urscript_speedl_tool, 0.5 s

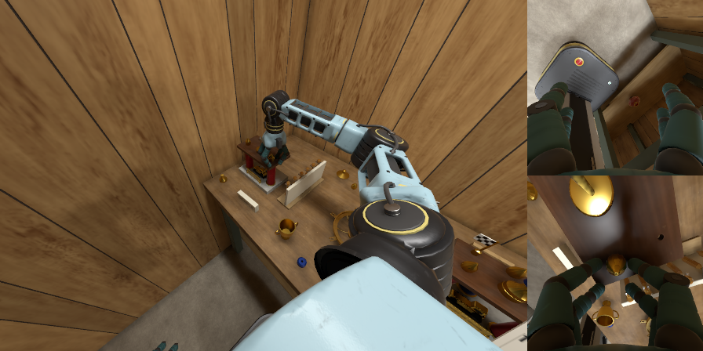R 37 444 529, 0 100 0, 94 0 34, 30, tips 19 -23 131, 19 23 131, -19 22 131, -19 -22 131. L -253 666 -57, 21 92 33, 4 -34 94, 112, tips 19 66 131, 19 -66 131, -19 -66 131, -19 66 131. Base. Head -42 45. Camera 1375, 0 71 71, 100 0 0

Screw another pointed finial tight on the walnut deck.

speedl(in_tool([0.017, 0.031, 0.000, 0.01, -0.01, -2.00]), a=5) # right
rq_move(186) # right
set_thumb([0.000, 0.000, 0.000]) # right
set_index([0.000, 0.000, 0.000]) # right
set_middle([0.000, 0.000, 0.000]) # right
set_ring([0.000, -0.002, 0.000]) # right
speedl(in_tool([0.000, 0.000, 0.000, 0.00, 0.00, 0.00]), a=5) # left
rq_move(0) # left
set_thumb([0.000, 0.000, 0.000]) # left
set_index([0.000, 0.000, 0.000]) # left
set_middle([0.000, 0.000, 0.000]) # left
set_ring([0.000, 0.000, 0.000]) # left
set_base([0.000, 0.000, 0.000])
set_head([0.00, 0.00])
